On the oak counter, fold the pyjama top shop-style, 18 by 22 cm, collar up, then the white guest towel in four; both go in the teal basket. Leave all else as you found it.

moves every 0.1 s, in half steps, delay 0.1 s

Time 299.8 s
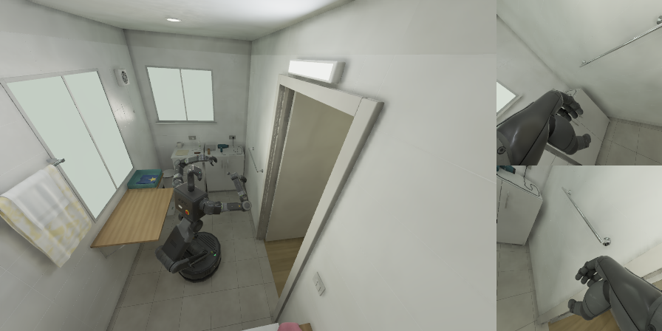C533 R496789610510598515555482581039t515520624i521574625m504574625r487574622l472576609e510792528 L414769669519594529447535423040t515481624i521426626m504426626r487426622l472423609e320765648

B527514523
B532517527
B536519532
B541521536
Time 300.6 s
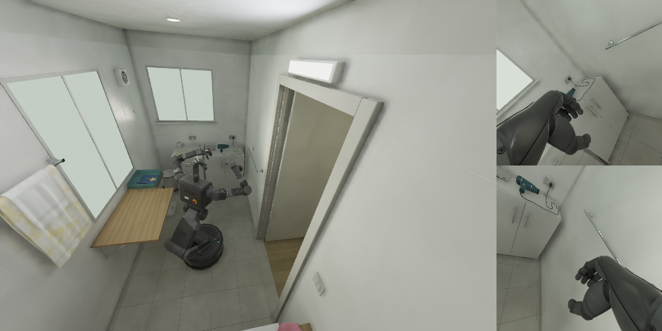C533 R482790665507598516540482590039t515520624i521574625m504574625r487574622l472576609e510792587 L391769708513594532462535414040t515481624i521426626m504426626r487426622l472423609e302765669

B559532551
B560533552
B562535554
B564536556
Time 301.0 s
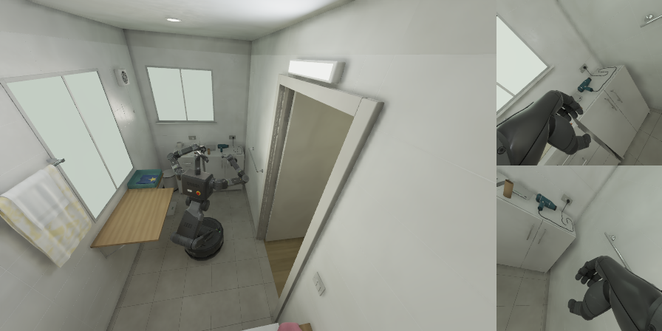C533 R463790707504598517526483595039t515520624i521574625m504574625r487574622l472576609e503792633 L366770736509594533476535409040t515481624i521426626m504426626r487426622l472423609e284765684

B564536557
B563535556
B564536557
B563535555
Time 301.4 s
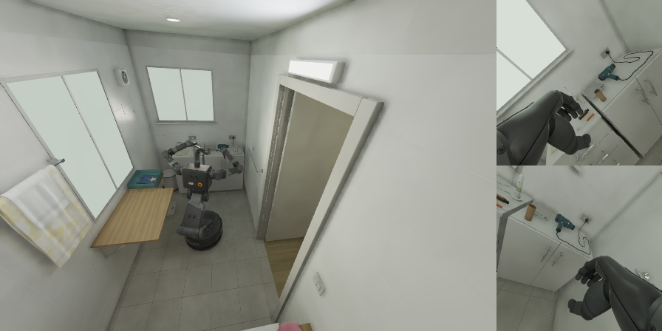C533 R433790751501598517509483598039t515520624i521574625m504574625r487574622l472576609e486792685 L333770762503594534492535407040t515481624i521426626m504426626r487426622l472423609e262765697

B563535555
B560533553
B559532552
B557531549
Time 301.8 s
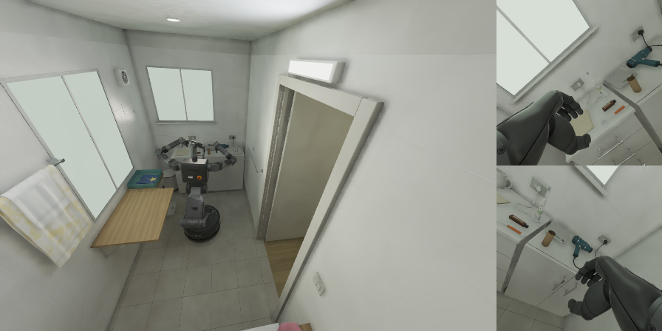C533 R399790787499598517493483598039t515520624i521574625m504574625r487574622l472576609e461792730 L298770782497594534507534406040t515481624i521426626m504426626r487426622l472423609e238765705

B553529546
B550527544
B547525541
B543523538
